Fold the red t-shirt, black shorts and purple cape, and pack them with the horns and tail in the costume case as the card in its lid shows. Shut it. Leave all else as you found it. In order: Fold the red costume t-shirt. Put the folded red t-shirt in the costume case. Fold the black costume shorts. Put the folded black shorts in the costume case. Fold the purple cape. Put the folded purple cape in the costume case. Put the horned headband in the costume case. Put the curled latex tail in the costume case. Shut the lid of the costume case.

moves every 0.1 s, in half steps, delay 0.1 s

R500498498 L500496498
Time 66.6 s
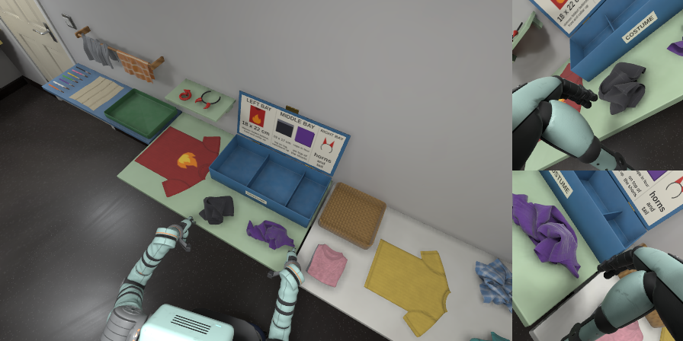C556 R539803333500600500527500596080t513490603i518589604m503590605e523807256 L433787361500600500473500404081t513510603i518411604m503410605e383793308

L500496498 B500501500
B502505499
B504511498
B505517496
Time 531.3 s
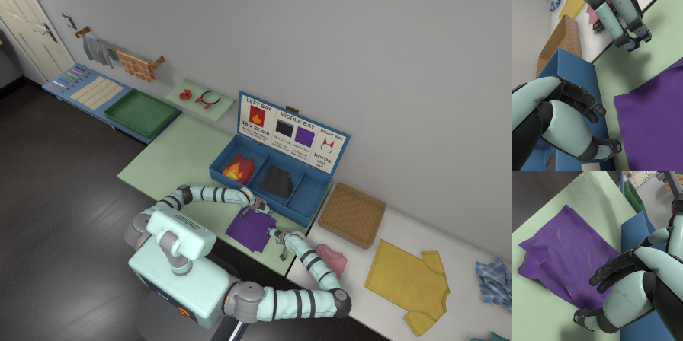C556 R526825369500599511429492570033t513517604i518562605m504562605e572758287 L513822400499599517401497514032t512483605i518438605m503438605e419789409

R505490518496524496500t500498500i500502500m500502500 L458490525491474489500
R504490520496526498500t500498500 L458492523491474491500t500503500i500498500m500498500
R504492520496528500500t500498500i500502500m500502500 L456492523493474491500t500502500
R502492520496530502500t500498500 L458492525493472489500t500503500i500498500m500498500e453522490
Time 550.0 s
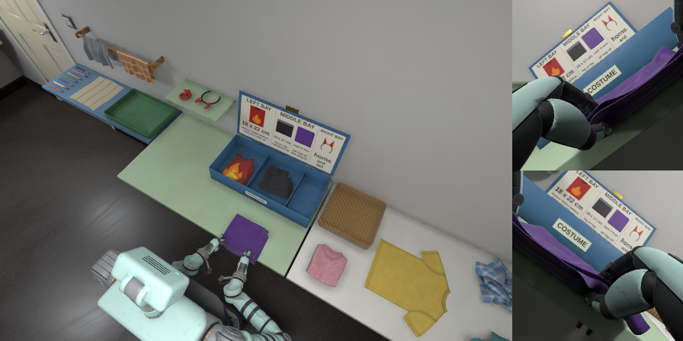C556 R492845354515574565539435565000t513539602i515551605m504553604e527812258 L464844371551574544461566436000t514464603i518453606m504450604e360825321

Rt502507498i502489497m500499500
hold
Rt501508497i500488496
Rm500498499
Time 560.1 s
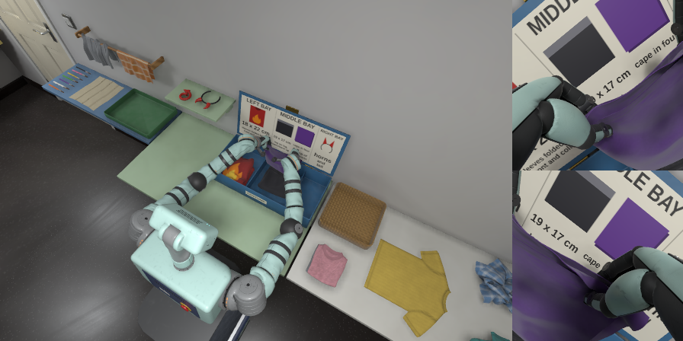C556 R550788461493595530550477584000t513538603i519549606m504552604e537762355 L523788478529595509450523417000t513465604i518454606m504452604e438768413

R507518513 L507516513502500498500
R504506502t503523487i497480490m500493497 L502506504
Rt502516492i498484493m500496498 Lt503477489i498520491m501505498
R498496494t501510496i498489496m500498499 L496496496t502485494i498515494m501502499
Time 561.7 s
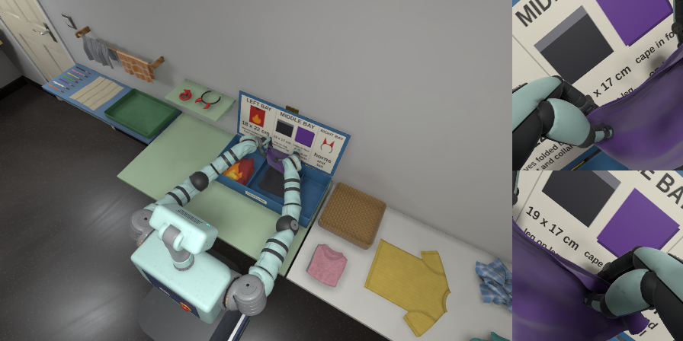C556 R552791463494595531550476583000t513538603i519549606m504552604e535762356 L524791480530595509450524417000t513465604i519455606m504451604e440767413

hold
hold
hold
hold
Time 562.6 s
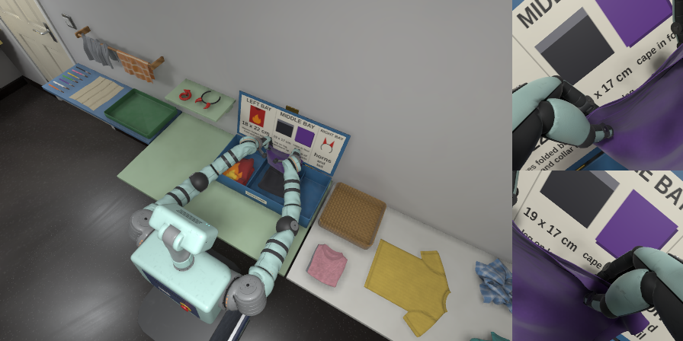C556 R553792465498593536550469581000t513538603i519549606m504552604e535764355 L525792482533593515451531418000t513465604i519455606m504451604e439769412

R496518494510498495500 L496516494509500493500
R491518483 L489518485506500496500
R488516479502500498500 L488518479
R488516477 L486516477
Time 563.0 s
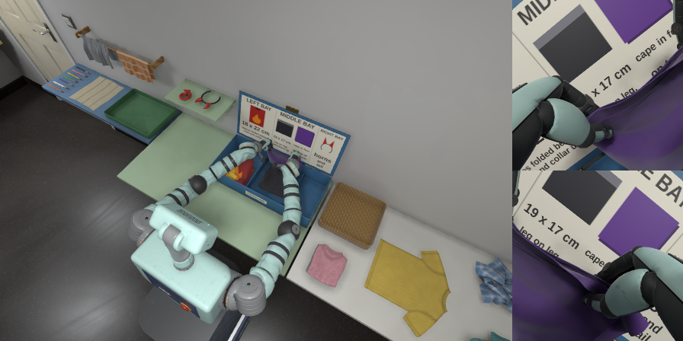C556 R552796465501591542548463580000t513538603i519549606m504552604e537769353 L525796481537591521452537421000t513465604i519455606m504451604e436775412

R486516477 L486516479
R488516479 L487516481
R488516479 L488516479
R488516479 L488516479
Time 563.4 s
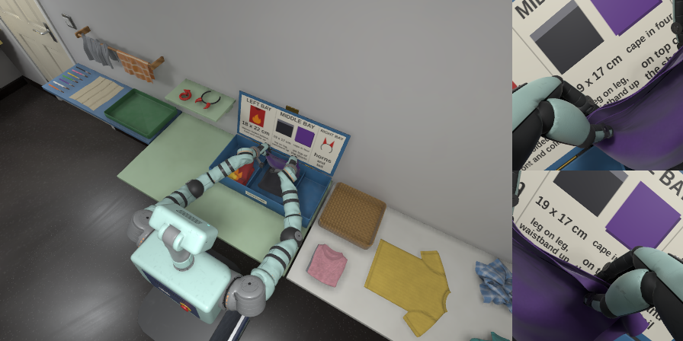C556 R550800460501591542548462579000t513538603i519549606m504552604e540775349 L522801477537591521452538421000t513465604i519455606m504451604e432782411

R488516479 L488516479
R488516479 L488514479
R488516479e507512486 L488516479
R489516481 L487518481
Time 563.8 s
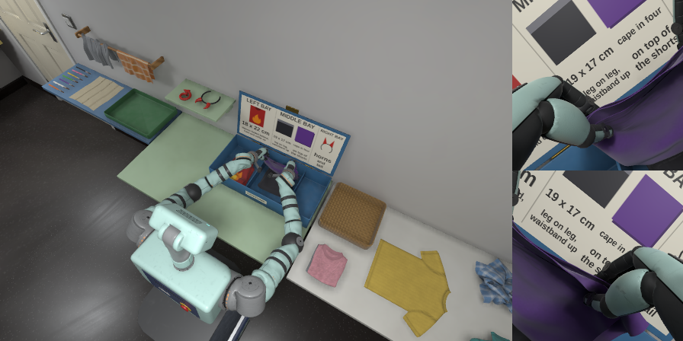C556 R547805456501591542548462579000t513538603i519549606m504552604e542781344 L519805473537591521452538421000t513465604i519455606m504451604e428789409

R489516481 L487518483
R489518481 L489518483
R489518483498500502500 L489518481498500500500
R489518483 L489516483e488510499
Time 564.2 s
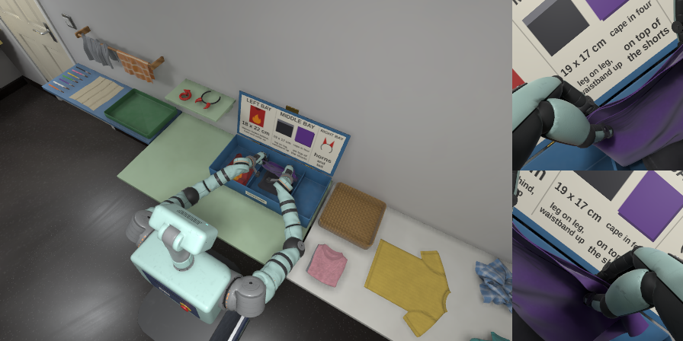C556 R545809452501591542548462579000t513538603i519549606m504552604e543784341 L517810469537591521452538421000t513465604i519455606m504451604e425793407

R491512485 L491514487498500502500
R493508489 L493508489
R496504494
hold
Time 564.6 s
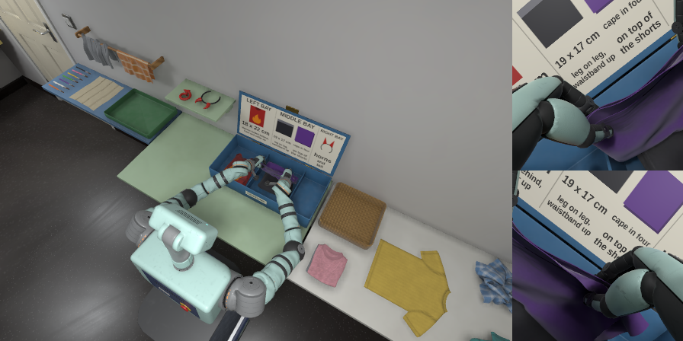C556 R544813450501591541548463580000t513538603i519549606m504552604e543787339 L516813467536591520452536420000t513465604i519455606m504451604e423795407

hold
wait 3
R498496500
L500498500
hold
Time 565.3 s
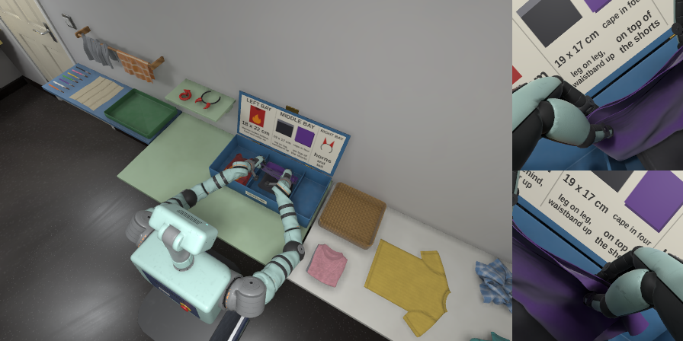C556 R544813450501591541548464580000t513538603i519549606m504552604e543787339 L516813467536591519452536420000t513465604i519455606m504451604e423795407

L498496498
hold
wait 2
R498500494498500502500 L496500494
R497504492 L495506492
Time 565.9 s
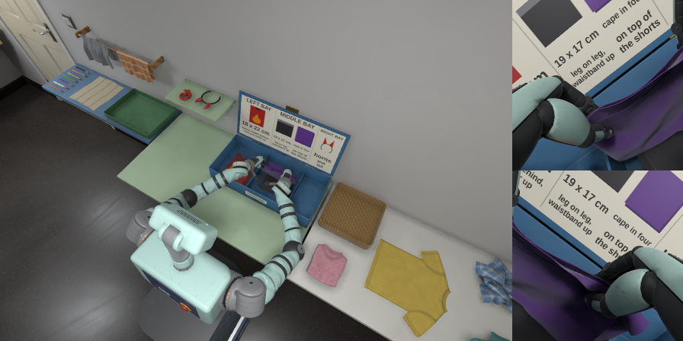C556 R544813450501591541548464580000t513538603i519549606m504552604e543787339 L516813467536591519452536420000t513465604i519455606m504451604e423795407

R493510487 L493510487498500502500
R491514485498500502500 L491512485
R491516483496500502500 L491514483498500502500
R491516485496500502500 L491516483496500502500
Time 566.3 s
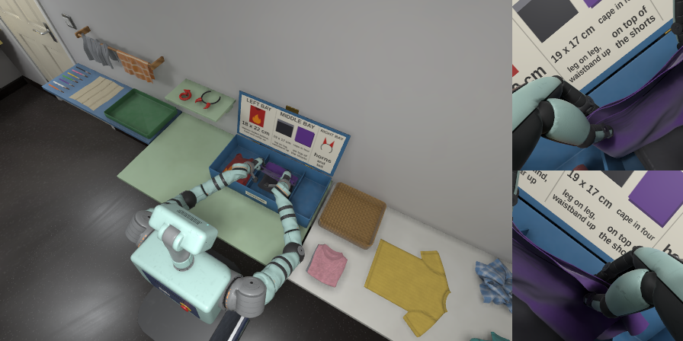C556 R542816448499592540549466580000t513538603i519549606m504552604e543789338 L515816465535592519452535420000t513465604i519455606m504451604e422798405

R491516485496500502500 L491516485496502502500
R491516485496500502500 L491518485496502502500
R491516485498500502500 L491518485496500502500
R491516485498500504500 L491516485
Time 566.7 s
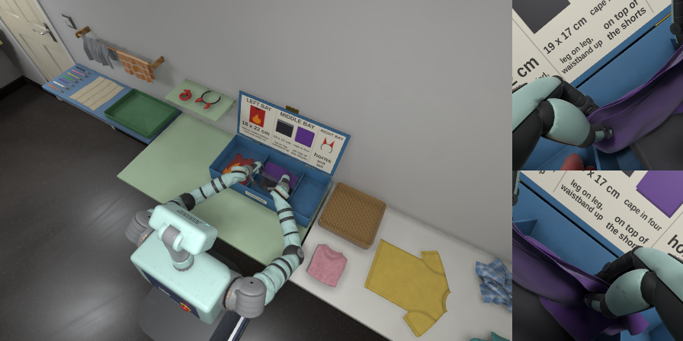C556 R541821445498593537549469581000t513538603i519549606m504552604e542791336 L513821461534593516451532419000t513465604i519455606m504451604e420800404

R491518485496500504500 L491516485498500502500
R491516485 L491516485496500502500
R491516485496500502500 L491516485496500502500
R491518485496500502500 L491516487496500504500
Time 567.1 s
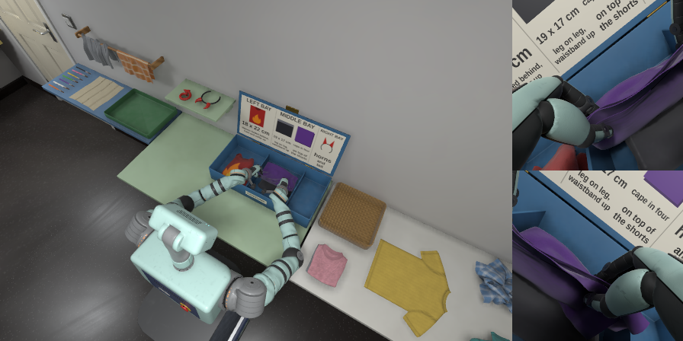C556 R539826442496594534550472582000t513538603i519549606m504552604e542794333 L511826458533594513450529418000t513465604i519455606m504451604e418803401

R491518485496500502500 L491518487
R491516487496500504500 L491518487496500502500
R493518487496500504500e502500498 L491518487494500504500
R493518487494500504500 L493516487494500504500
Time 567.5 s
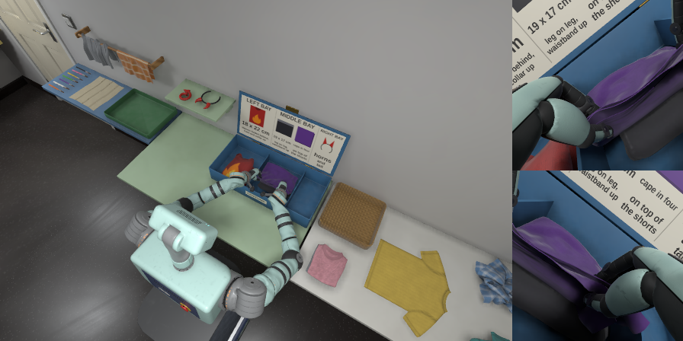C556 R537830439495595532550475583000t513538603i519549606m504552604e541796332 L509830456531594510450526417000t513465604i519455606m504451604e417805400

R495514490 L495512490496500504500
R496508494496500502500 L494508494
R496502496 L496504496498500502500
hold
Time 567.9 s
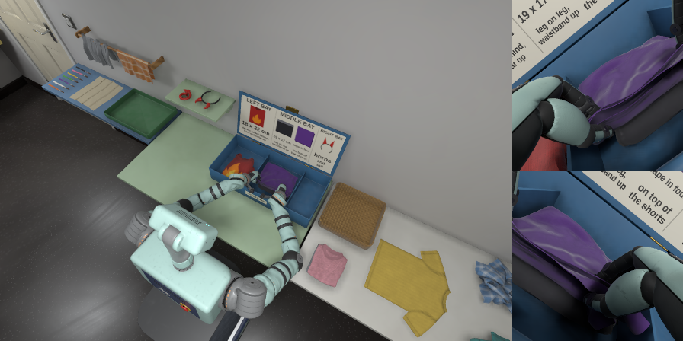C556 R536834437493596528551480584000t513538603i519549606m504552604e542796332 L508834454529596507449521417000t513465604i519455606m504451604e417806399

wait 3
Rt501507497i499491496m500499499 L498496498t501487495i498512495m500503499
R498496496498500502500t501506498i499492497m500499500 L496496498498500500500t501494497i498506497m500502500
R496496494496500504500t501502499i499494498 L496496496496500502500t500504500i499497499m500498501
R496496494t500495500i499499499 L496494494496500504500m499500500
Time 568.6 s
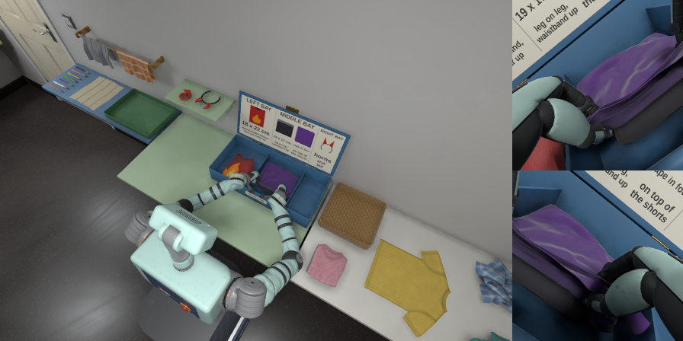C556 R536834437492596527551481584001t513538603i519549606m504553604e542796332 L508834454528596506449520416000t513465604i518455606m504451605e417806399

R496496494496500502500t500488501i499505499m500501500 L496494494496500504500t500510500i500491499m499494500
R495496492494498504500t500491501i500503500m500499501 L496496494494500504500t500505500i500495500m500499500
R495496492494498504500t500488501i500508501m500505501 L496496494494500504500t500508500i500492500m500494500
R496494494494500504500t500495500i500504500m500502500 L494494494494500504500t500503500i500497500m500498500
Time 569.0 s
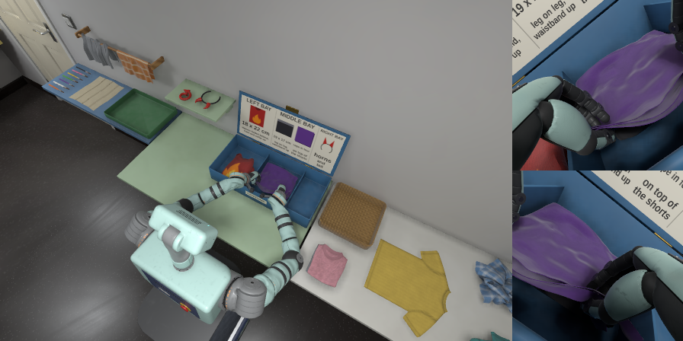C556 R535834436490597523551485585011t513529604i518551605m504553605e542796332 L507834453526597502449515416012t512473604i518448605m503448605e418805399

R496494494494500504500t500492500i500508500m500507500 L494494494494500504500t500508500i500493500m500492500
R494496494496500504500t500499500i500502500m500501500 L496496494494500504500t500503500i500498500m500497500
R496496494494500504500t500494500i500506500m500506500 L496496494494500504500t500507500i500493500m500493500
R496496494494500504500t500498500i500502500m500502500 L496496494494500504500t500502500i500498500m500498500
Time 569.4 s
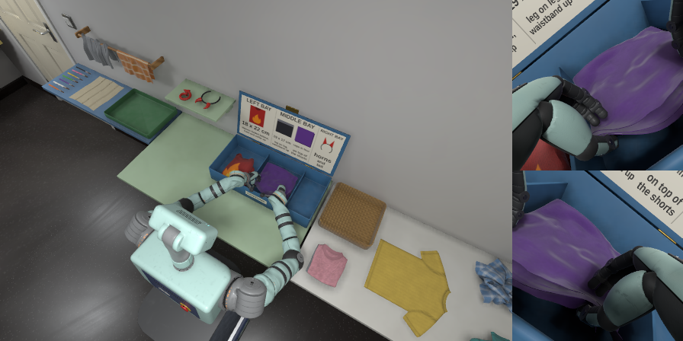C556 R534834434487597519551491585024t512521604i518558605m503558605e542795333 L507833451523597497448509415024t512479604i518442605m503442605e419805400

R494494494494500504500t500492500i500507500m500507500 L497496492494500504500t500507500i500493500m500493500
R494494494494500504500t500498500i500502500m500502500 L496496494494500504500t500503500i500498500m500498500
R496496494494500506500t500493500i500506500m500506500 L496494494494500504500t501507500i500493500m500493500
R496496494492500505500t500498500i500502500m500502500 L494494494494500506500t501502500i500498500m500498500
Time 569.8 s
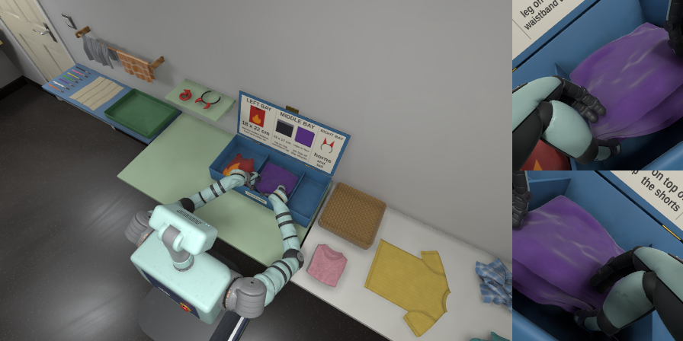C556 R533833433484598514551496586034t512516604i518563605m503563605e542794333 L506833450520598492448504415035t512484604i518437605m503437605e419804400

R496496494492500503500t500493500i500507500m500507500 L494496494494500506500t500507500i500493500m500493500
R496496494494500504500t500498500i500502500m500502500 L496496496494500506500t500502500i500498500m500498500
R496494496494500504500t500493500i500506500m500506500 L496496496494500504500t500507500i500494500m500494500
R496496496496500504500i500505500m500505500 L496496496496500502500
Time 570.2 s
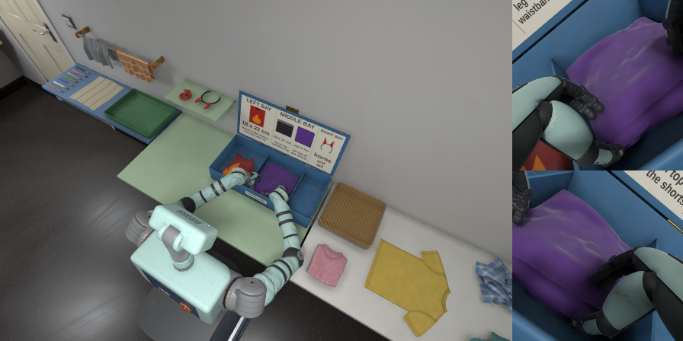C556 R533833432481598509551502586044t512511604i518568605m503568605e542793334 L505833449516598487448498415045t513489604i518431605m503431605e421803400

R496496496498500502500
hold
hold
hold
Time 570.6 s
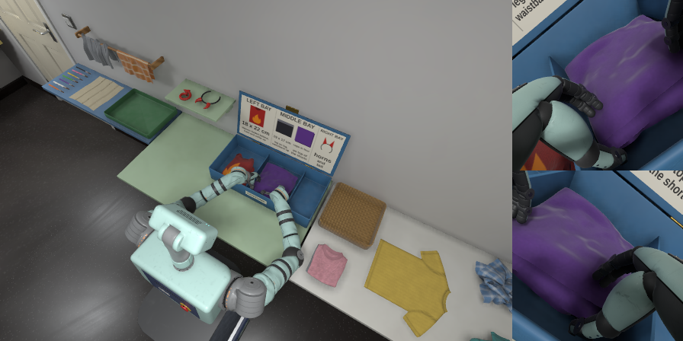C556 R533833432479598506551505586054t512506604i518573605m503573605e542793335 L505833449516598485448495415054t513494604i518428605m503428605e421803400

R500482500 L500482498498498500500
R500464502 L500464498
R500446500 L500446500
R500434498500502498500 L500434500e511478519
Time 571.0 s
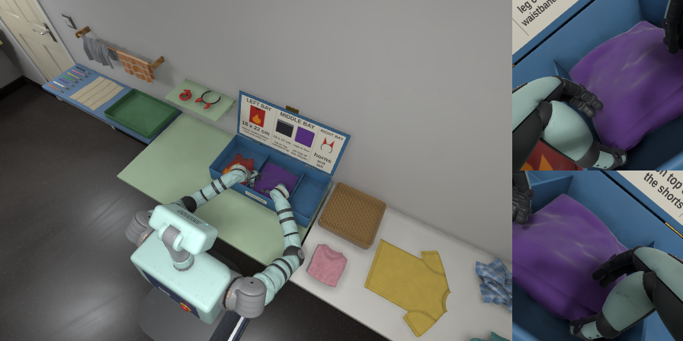C556 R533826432479598506551505586054t512506604i518573605m503573605e543790336 L505826449516598485449495414054t513494604i518428605m503427605e422801401

R502428496502502494500 L494430500506500500500
R503430492507500490500 L486428501512500501500
R503430486509500485500 L480430500518500499500
R507432482511500481500 L474432500522500498500
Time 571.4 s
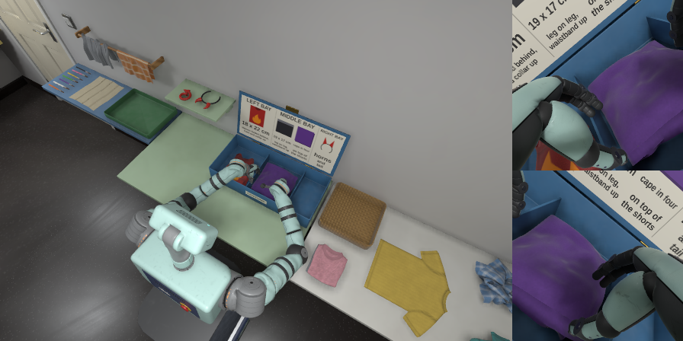C556 R534813431485598510552499585054t512506604i518573605m503573605e546787336 L503813449516598491449500414054t513494604i518428605m503427605e423799404

R505434480511500481500e521482490 L472434500522500498500
R504436478511500483500e521480490 L472436500520500500500
R502436476511500485500 L470438496518500499500
R502438472509502487500 L468438494518498497500
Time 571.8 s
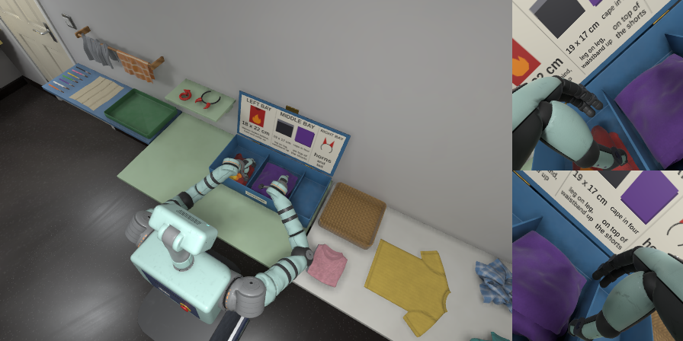C556 R536799427499598519551484584054t512506604i518573605m503573605e550784333 L497799450517598507449515415054t513494604i518428605m503427605e419799405

R500438470509502487500 L465438491518498497500
R499438466511502485500 L463438487518498497500
R499440464511502485500 L461440485516498497500
R497442462511502487500 L459442485516498497500
